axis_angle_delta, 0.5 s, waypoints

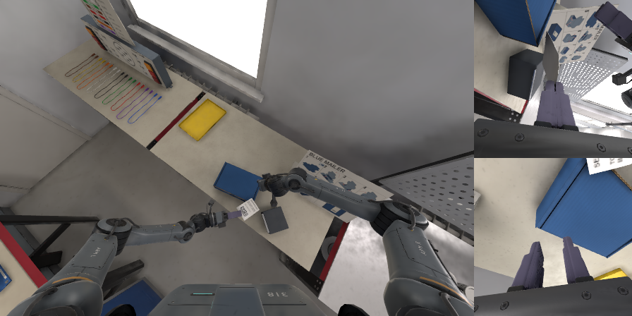R 403 -136 183, 31 13 -94, -33 94 2, 30. L 243 -11 137, 20 -96 -18, 12 -16 98, 0. Base. Head 0 69. Camera 216 0 1004, 36 0 -93, 0 -100 0

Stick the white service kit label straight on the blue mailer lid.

right position: 0.0 0.0 0.0
left position: 14.2 2.5 1.3; rotation: 0.06 0.05 1.00 31.9
base: 0.0 0.0 0.0
